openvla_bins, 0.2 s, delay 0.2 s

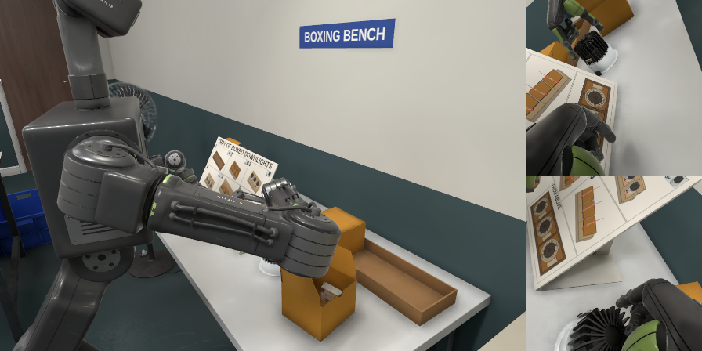R 34 186 998, -4 93 37, 22 -35 91, 64, tips 15 -7 124, 15 100 126, 6 43 74, -10 40 66, -21 40 59. L -204 156 1180, 3 94 35, -86 -15 48, 36, tips 15 -12 124, 15 -82 125, 7 -43 74, -10 -40 66, -21 -39 59. Base. Camera 613, -3 -93 -36

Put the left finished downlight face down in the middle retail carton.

128 129 129 128 128 128 171 128 128 128 128 128 128 128 128 128 128 128 128 128 128 128 128 128 128 128 128 128 95 128 128 128 128 128 128 128 128 128 128 128 128 128 128 128 128 128 128
